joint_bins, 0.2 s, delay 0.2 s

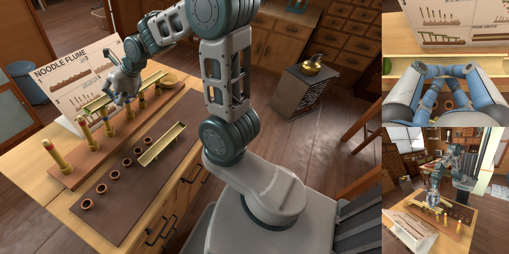R joints 6 7 10 122 -12 19 129, 667 -50 195, 50 9 -86, -60 -68 -42, 6, tips 0 -12 156, 12 0 156, 0 13 157, -13 0 157. Torso joints 586. Base. Camera 153 318 694, 31 -59 -74, -85 -53 6

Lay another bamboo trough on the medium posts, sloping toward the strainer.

128 128 129 127 128 128 128 0 128 128 128 128 128 128 128 128 128 128 128 128 128 128 128 128
